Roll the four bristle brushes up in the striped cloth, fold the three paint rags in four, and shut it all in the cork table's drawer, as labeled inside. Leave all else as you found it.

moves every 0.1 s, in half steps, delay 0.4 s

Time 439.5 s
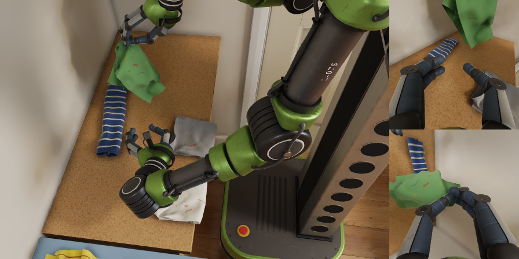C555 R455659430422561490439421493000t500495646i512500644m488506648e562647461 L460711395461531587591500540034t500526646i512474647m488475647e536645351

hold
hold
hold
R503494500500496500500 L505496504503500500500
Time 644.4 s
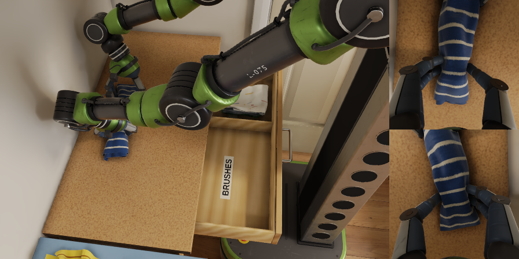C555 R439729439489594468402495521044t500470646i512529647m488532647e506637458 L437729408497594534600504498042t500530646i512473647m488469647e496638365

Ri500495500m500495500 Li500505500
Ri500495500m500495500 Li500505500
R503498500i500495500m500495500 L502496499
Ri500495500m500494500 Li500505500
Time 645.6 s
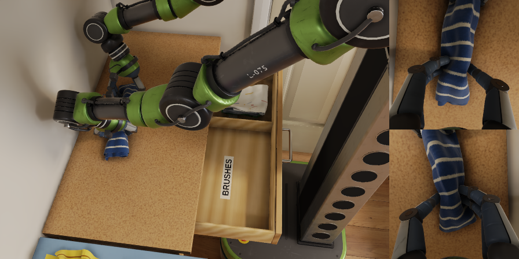C555 R439729439489594468402495521031t500469646i512515648m488519648e506637459 L437729408497594534600504498036t500530645i512484648m488471646e496638365

Rt500502499i500493499m500492498 Lt500477493i500519492m500515496
Rt500506498i500495497m500493497 Lt500480493i500519492m500513496
Rt500514496i500490495m500489495 Lt500486496i500514495m500510498
Rt500521493i500486493m500486493 Li500516494
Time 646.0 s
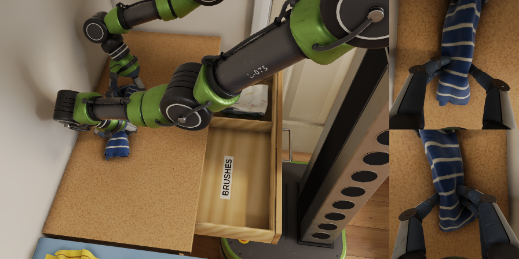C555 R439728440489594468402495521028t500468646i512511648m488514648e506637459 L437729408497594534600504498034t500530645i512485648m488473646e496638365

Rt500522493i500485493m500484493
Lt500486495i500518493m500507499
Rt500516495
Lt500485494
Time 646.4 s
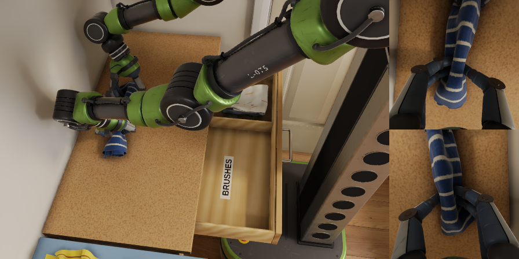C555 R440729439489594468402495521019t500471645i512505646m488508646e506637459 L437728408496594534600505498013t500518642i512491645m488484643e496639365

Rt500516495i500487494 Li500519492m500507498
Rm500487494 Lm500508498
Lt500484494
Rt500517495i500486494
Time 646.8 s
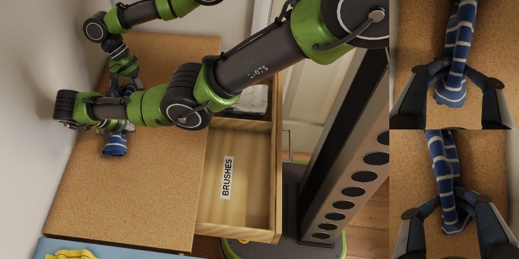C555 R439728439488594468402495521009t500477643i512503645m488504645e506637459 L437728408496594534600504498013t500518643i512491646m488486644e496638365

hold
hold
Rt500517494m500486493 Lm500508497
R504502499500500500500i500485493 Li500520492
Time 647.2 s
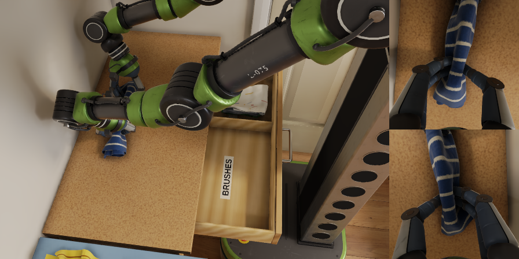C555 R439728439489594468402495521009t500477643i512503645m488504645e506637459 L437728408496594534600504498012t500518643i512491646m488486644e496638365

hold
hold
Lt500484494i500520491
hold
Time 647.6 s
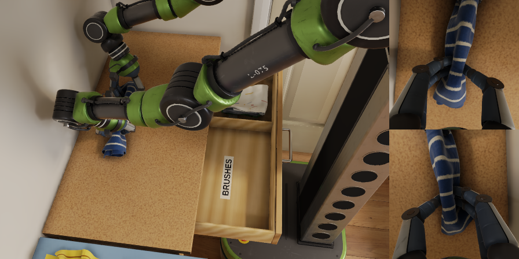C555 R439728439489594468402495521009t500478643i512503645m488504645e506637459 L437728408496594534600505498012t500517643i512491647m488486644e496638365

hold
hold
hold
hold
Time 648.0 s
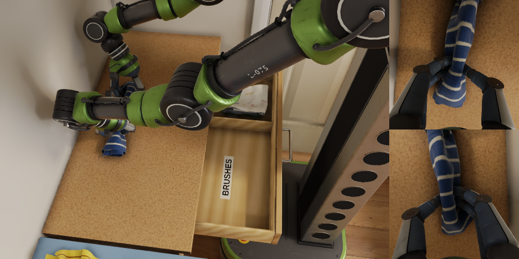C555 R439728439489594467402496521008t500478643i512503646m488503645e506637459 L437728408496594534600505498012t500517643i512491647m488486644e496638365

hold
hold
hold
hold
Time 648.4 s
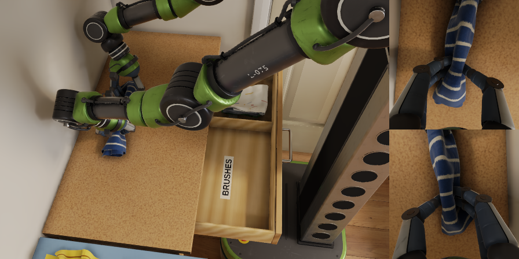C555 R439728439489594467402495521008t500478643i512503646m488503645e506637459 L437728408496594534600505498012t500517643i512490648m488486644e496638365

hold
hold
hold
hold
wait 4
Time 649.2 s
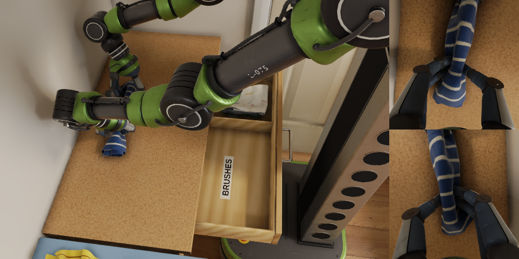C555 R439728439489594467402495521008t500478643i512503646m488503645e506637459 L437728408496594534600505498012t500517643i512490648m488486644e496638365

hold
Lm500509497
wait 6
L507504500
R504500499 L507502500
R504498499 L507500500
R504496499 L507498500i500521490
R502494499
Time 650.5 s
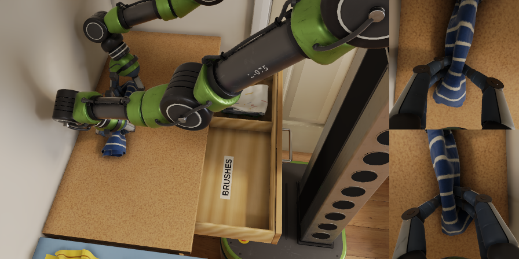C555 R439728439489594467402495521008t500478643i512503646m488503645e506637459 L437728408496594534600505498012t500517643i512490648m488486644e496638365

L504496499
R503494498 L504496499
R504494499 L504496499
R504494499 L504496499
